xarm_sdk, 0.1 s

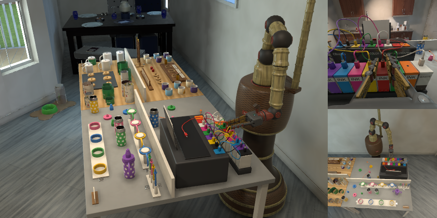R 557 159 154, 89 -42 -16, -42 -91 1, 24. Base. Camera 1840 1162 1102, -55 -69 -47, -78 63 -1
arm.set_servo_cartesian([557.5, 159.5, 154.2, 177.5, -80.8, -22.6])
arm.set_gripper_position(157)
base.move(0.0, 0.0, 0.0)

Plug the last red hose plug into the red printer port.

arm.set_servo_cartesian([547.0, 164.7, 174.4, 177.9, -81.2, -23.0])
arm.set_gripper_position(183)
base.move(0.1, 0.1, 0.0)
